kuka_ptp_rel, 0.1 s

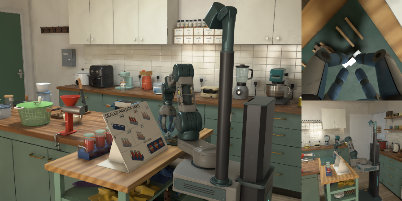R joints 32 14 14 107 0 59 -50, 458 -345 66, 0 0 -100, 100 8 0, 29, tips 0 -24 157, 24 0 157, 0 24 157, -24 0 157. Torso joints 579. Base. Camera -424 1340 578, 51 -85 -17, -86 -51 1

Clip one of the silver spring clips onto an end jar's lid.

PTP_REL {A1 -0.02, A2 0.01, A3 0.43, A4 0.23, A5 0.00, A6 -0.67, A7 0.01}
GRIP(27.5)
SET_thumb({thumb_x 0.0, thumb_y -3.4, thumb_z 0.9})
SET_index({index_x 3.3, index_y 0.0, index_z 2.0})
SET_middle({middle_x 0.0, middle_y 5.3, middle_z 2.0})
SET_ring({ring_x -3.4, ring_y 0.0, ring_z 2.0})
